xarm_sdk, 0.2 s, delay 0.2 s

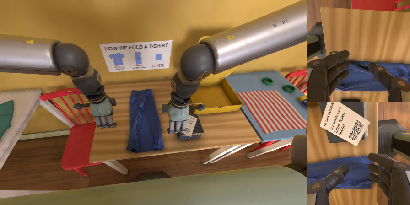R 358 -117 162, -1 1 -100, -100 1 1, 39, tips 0 -29 145, 23 27 147, 0 27 146, -23 28 146. L 414 165 151, -1 0 -100, 100 -1 -1, 38, tips 0 29 145, 23 -27 147, 0 -27 147, -23 -27 147. Base. Head -6 53. Camera 129 -7 624, 60 -6 -80, -10 -99 0
right.set_servo_cartesian([358.1, -117.3, 162.1, 179.6, 0.3, -90.3])
right.set_gripper_position(261)
right.move_thumb(0.0, -29.1, 144.7)
right.move_index(23.0, 27.3, 146.6)
right.move_middle(0.0, 27.4, 146.3)
right.move_ring(-23.0, 27.7, 146.5)
left.set_servo_cartesian([414.0, 164.6, 151.1, -179.7, -0.3, 89.3])
left.set_gripper_position(257)
left.move_thumb(0.0, 28.8, 144.9)
left.move_index(23.0, -27.4, 147.1)
left.move_middle(0.0, -27.1, 146.9)
left.move_ring(-23.0, -27.1, 147.0)
base.move(0.0, 0.0, 0.0)
head.move(-5.8, 52.6)

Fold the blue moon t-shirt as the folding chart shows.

right.set_servo_cartesian([349.8, -96.0, 144.7, 179.5, 0.3, -89.8])
right.set_gripper_position(281)
right.move_thumb(0.0, -30.8, 144.7)
right.move_index(23.0, 28.8, 146.5)
right.move_middle(0.0, 29.0, 146.2)
right.move_ring(-23.0, 29.3, 146.4)
left.set_servo_cartesian([385.3, 145.2, 124.9, -179.6, -0.2, 89.8])
left.set_gripper_position(283)
left.move_thumb(0.0, 30.3, 144.9)
left.move_index(23.0, -29.3, 147.1)
left.move_middle(0.0, -29.1, 146.9)
left.move_ring(-23.0, -29.1, 147.0)
base.move(0.0, 0.1, 0.0)
head.move(-5.7, 52.6)
